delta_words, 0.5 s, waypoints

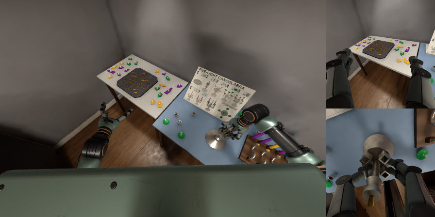R 397 640 233, 1 100 0, 63 -1 -77, 29, tips 0 -25 144, 12 21 147, -12 23 147. L -253 505 325, 6 25 97, 98 17 -10, 126, tips 0 75 145, 12 -74 147, -12 -74 147. Base. Camera 1567, 0 84 54, 100 0 0

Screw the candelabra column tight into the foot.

R left 3 up 9 away 2 ccw 1 tipleft 1 open 27t500485501i500514500m500511500 L away 1t500500500 B500500500
